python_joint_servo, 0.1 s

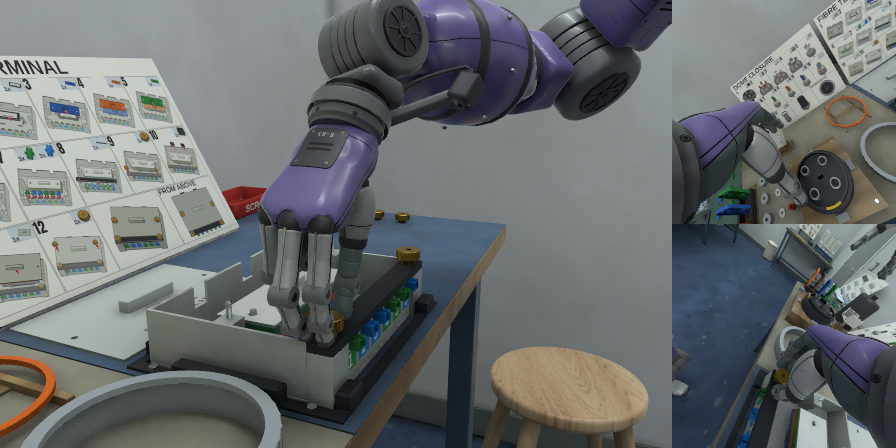R joints 47 28 -63 108 57 -64 -25, 334 35 70, 1 -1 -100, 6 100 -1, 27, tips 15 26 125, 24 68 126, 7 68 125, -10 40 65. L joints 64 91 -57 125 62 -55 43, 411 353 255, 0 0 -100, -100 0 0, 96, tips 15 12 123, 21 -106 124, 4 -106 125, -13 -107 122. Torso joints 509. Base. Camera 156 400 245, 41 -88 -25, -91 -42 -1
right.servo_j([0.827, 0.496, -1.092, 1.888, 0.993, -1.115, -0.445])
right.gripper.move(0.027)
right.move_thumb(0.015, 0.026, 0.125)
right.move_index(0.024, 0.068, 0.126)
right.move_middle(0.007, 0.068, 0.125)
right.move_ring(-0.010, 0.040, 0.065)
left.servo_j([1.122, 1.588, -0.994, 2.181, 1.079, -0.954, 0.758])
left.gripper.move(0.096)
left.move_thumb(0.015, 0.012, 0.123)
left.move_index(0.021, -0.106, 0.124)
left.move_middle(0.004, -0.106, 0.125)
left.move_ring(-0.013, -0.107, 0.122)
torso.move(0.509)
base.move(0.000, 0.000, 0.000)

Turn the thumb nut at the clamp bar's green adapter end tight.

right.servo_j([0.991, 0.416, -1.175, 1.669, 1.370, -1.259, -1.025])
right.gripper.move(0.028)
right.move_thumb(0.014, 0.026, 0.125)
right.move_ring(-0.010, 0.040, 0.066)
left.servo_j([1.122, 1.589, -0.995, 2.180, 1.081, -0.952, 0.757])
